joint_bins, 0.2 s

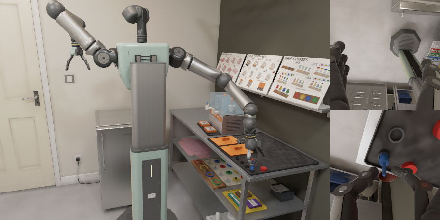R joints -41 59 -114 60 50 -14 160, -376 -570 67, -18 -10 -98, 49 -87 -1, 22, tips 0 -21 145, 23 102 129, 0 19 147, -23 102 129. L joints 0 137 9 120 -69 44 -137, 390 399 565, 0 0 -100, 0 -100 0, 126, tips 0 76 145, 23 -74 147, 0 -74 147, -23 -74 147. Torso joints 935. Base. Camera -1394 298 728, 92 -29 -27, -30 -96 1

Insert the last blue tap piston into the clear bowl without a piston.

128 128 128 127 128 128 129 45 128 128 128 128 128 128 128 128 128 128 128 128 128 128 128 128 128 128 128 255 128 128 128 128 128 128 128 128 128 128 128 128 128 128 128 128
